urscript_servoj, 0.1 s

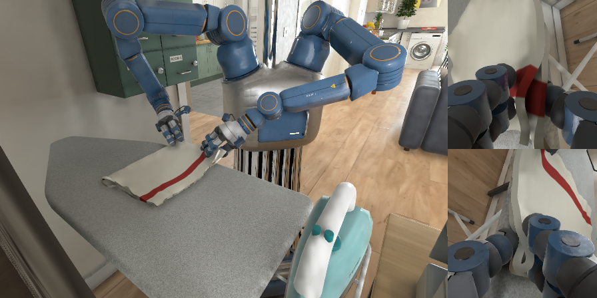R joints 61 60 -36 127 -89 -86 9, 189 -380 907, 82 29 -49, 57 -36 74, 0, tips 0 -13 117, 15 9 120, -16 10 120. L joints 15 102 45 109 -151 24 69, 295 -271 907, 1 -82 -57, -43 51 -74, 8, tips 0 16 116, 15 -14 121, -15 -15 120. Torso joints 308. Camera 958 -319 1254, -88 11 -46, 15 99 -4
servoj([1.0666, 1.0397, -0.6222, 2.2102, -1.5461, -1.5068, 0.1520]) # right
rq_move(255) # right
set_thumb([0.000, -0.013, 0.117]) # right
set_index([0.015, 0.009, 0.120]) # right
set_middle([-0.016, 0.010, 0.120]) # right
servoj([0.2590, 1.7854, 0.7913, 1.9049, -2.6343, 0.4182, 1.2046]) # left
rq_move(237) # left
set_thumb([0.000, 0.016, 0.116]) # left
set_index([0.015, -0.014, 0.121]) # left
set_middle([-0.015, -0.015, 0.120]) # left
set_torso([0.308])

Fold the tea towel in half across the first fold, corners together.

servoj([1.0627, 1.0292, -0.6259, 2.2190, -1.5493, -1.5052, 0.1530]) # right
set_thumb([0.000, -0.001, 0.111]) # right
set_index([0.015, 0.003, 0.117]) # right
set_middle([-0.015, 0.003, 0.117]) # right
servoj([0.2576, 1.7780, 0.7970, 1.9147, -2.6281, 0.4236, 1.2061]) # left
rq_move(255) # left
set_thumb([0.000, 0.010, 0.116]) # left
set_index([0.015, -0.006, 0.119]) # left
set_middle([-0.015, -0.007, 0.119]) # left
